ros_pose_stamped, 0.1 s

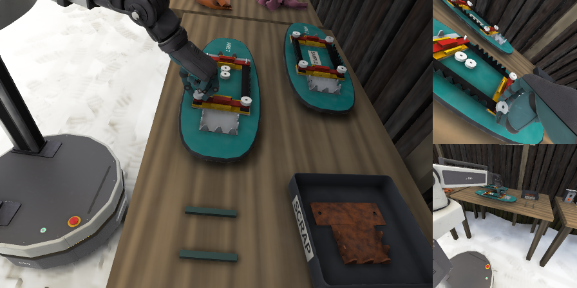R 650 -85 918, -2 1 -100, 100 -2 -2, 19, tips 15 30 121, 24 63 123, 6 64 123, -8 28 65, -17 31 57. Base. Camera 705 -640 1338, 1 68 -73, 99 10 10
pose: {position: {x: 0.6503, y: -0.0853, z: 0.9184}, orientation: {x: -0.714, y: -0.701, z: 0.003, w: 0.008}}
gripper: {position: 0.0186}
thumb: {thumb_x: 0.0146, thumb_y: 0.0303, thumb_z: 0.1215}
index: {index_x: 0.0242, index_y: 0.0635, index_z: 0.1227}
middle: {middle_x: 0.0057, middle_y: 0.0644, middle_z: 0.1232}
ring: {ring_x: -0.0077, ring_y: 0.0282, ring_z: 0.0652}
little: {little_x: -0.0169, little_y: 0.0308, little_z: 0.0573}
base: {forward: 0.0000, left: 0.0000, turn_left: 0.000}

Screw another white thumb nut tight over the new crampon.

pose: {position: {x: 0.6510, y: -0.0841, z: 0.9186}, orientation: {x: -0.846, y: -0.533, z: 0.002, w: 0.002}}
gripper: {position: 0.0037}
thumb: {thumb_x: 0.0178, thumb_y: 0.0484, thumb_z: 0.1148}
index: {index_x: 0.0222, index_y: 0.0530, index_z: 0.1199}
middle: {middle_x: 0.0055, middle_y: 0.0532, middle_z: 0.1183}
ring: {ring_x: -0.0078, ring_y: 0.0282, ring_z: 0.0637}
little: {little_x: -0.0161, little_y: 0.0308, little_z: 0.0582}
base: {forward: 0.0001, left: 0.0000, turn_left: 0.000}
